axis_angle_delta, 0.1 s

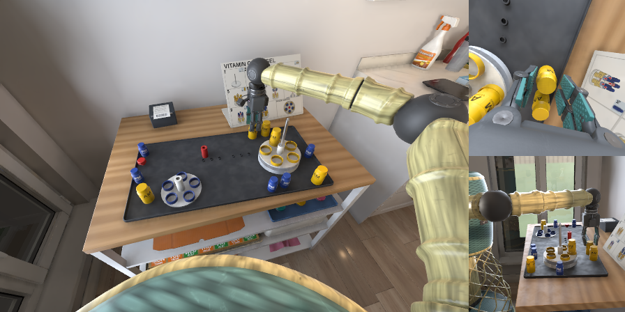R 810 137 881, 1 1 -100, 88 47 1, 46. Camera 128 23 1372, 67 20 -71, 29 -96 0

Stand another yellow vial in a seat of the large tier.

position: 0.0 0.0 0.0; gripper: 2.2
